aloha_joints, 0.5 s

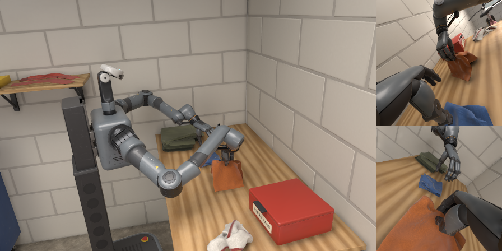R joints 25 64 -9 105 99 -82 -42, 544 -285 108, 1 5 -100, 31 95 5, 0, tips 19 49 118, 25 62 125, 6 59 125, -13 53 121. L joints 76 57 -78 119 61 -32 32, 545 -62 132, 12 -23 -97, -48 84 -26, 80, tips 17 2 124, 28 -95 125, 6 -96 125, -17 -95 121. Torso joints 567. Base. Camera -80 -1425 844, 33 87 -37, 92 -38 -6
[1.325, 0.998, -1.360, 2.070, 1.071, -0.564, 0.553, 0.84, 0.017, 0.002, 0.124, 0.028, -0.095, 0.125, 0.006, -0.096, 0.125, -0.017, -0.095, 0.121, 0.437, 1.122, -0.159, 1.830, 1.736, -1.425, -0.735, 0.00, 0.019, 0.049, 0.118, 0.025, 0.062, 0.125, 0.006, 0.059, 0.125, -0.013, 0.053, 0.121, 0.567, 0.000, 0.000, 0.000]

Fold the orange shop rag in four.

[1.326, 0.998, -1.360, 2.070, 1.071, -0.564, 0.553, 0.83, 0.017, 0.001, 0.124, 0.028, -0.095, 0.124, 0.006, -0.095, 0.125, -0.017, -0.095, 0.121, 0.523, 1.173, -0.142, 1.864, 1.709, -1.439, -0.504, 0.00, 0.022, 0.072, 0.105, 0.023, 0.035, 0.113, 0.006, 0.046, 0.119, -0.013, 0.053, 0.121, 0.567, 0.000, 0.000, 0.000]
